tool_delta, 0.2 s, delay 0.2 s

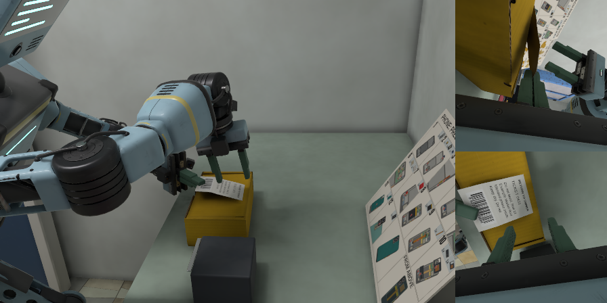R -15 428 831, 19 98 9, 97 -17 -14, 54. L -99 476 888, 71 4 -71, 6 -100 0, 0. Base. Camera 577, -3 41 91, 100 6 0

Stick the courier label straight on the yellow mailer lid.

R531496530500500499500 L499488500503500498499 B500500500
